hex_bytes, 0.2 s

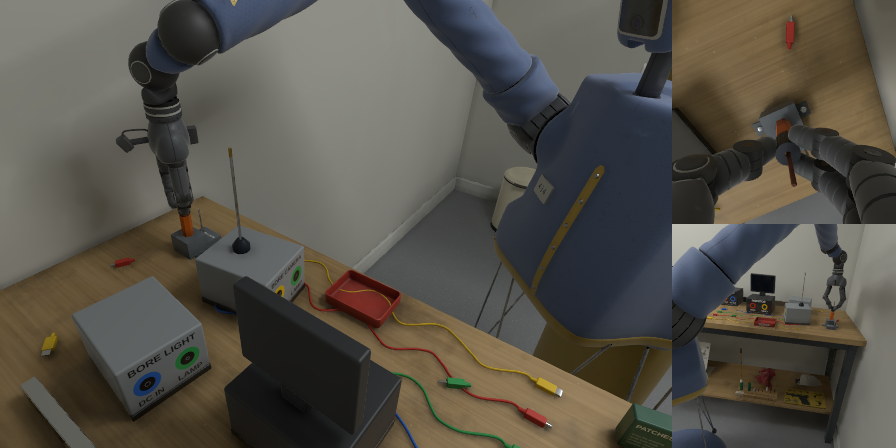R -297 426 718, -2 100 6, -45 -6 89, 10, tips 0 -17 176, 15 13 177, -15 17 178. Base. Camera 552, 2 55 84, 100 -3 0

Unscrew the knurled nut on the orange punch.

8077FE7F57FB8007B2FFF800800800800800800800800800800800800
